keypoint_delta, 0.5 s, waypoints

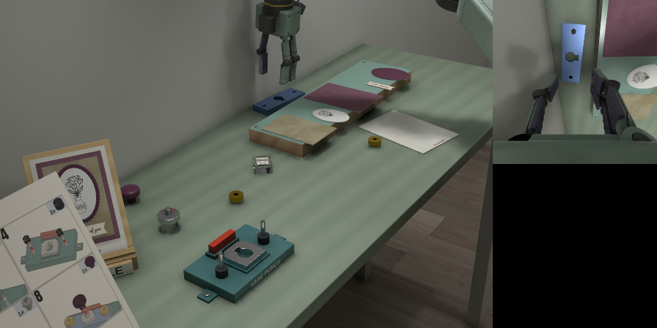R 40 564 1445, -6 100 4, 76 7 -65, 57. Base. Camera 660, -2 48 88, 100 4 0

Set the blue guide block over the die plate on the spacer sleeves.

R497515523510503502504499495 B500500500
